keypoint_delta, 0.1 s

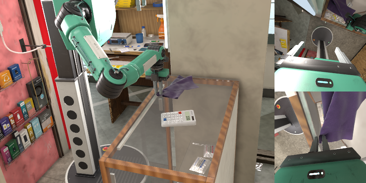R 40 704 1398, 0 100 -1, 91 0 -41, 14. L -8 321 1663, 0 100 0, -25 0 -97, 110. Camera 723, -4 44 89, 100 10 0

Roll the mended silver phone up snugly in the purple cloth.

R499500501500500500500501500 L500500500500500500500500500
